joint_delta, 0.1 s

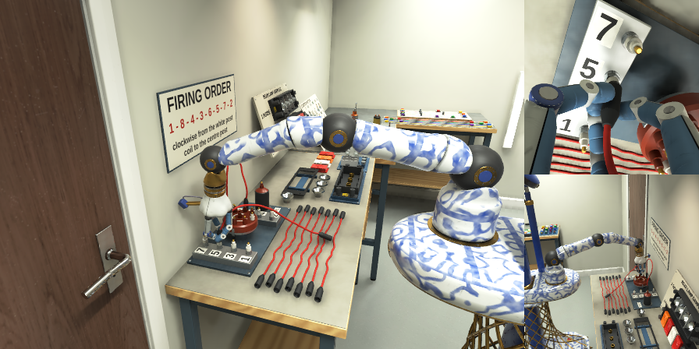R joints -13 69 -3 41 -2 66 108, 711 113 76, 9 -7 -99, -10 -99 6, 12, tips 0 -6 139, -10 18 137, -10 -13 142. Torso joints 579. Base. Camera 271 894 623, 32 -87 -37, -94 -34 -3

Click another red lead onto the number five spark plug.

R501507499509499493502521t500479507i534497510m486525505 B500500499
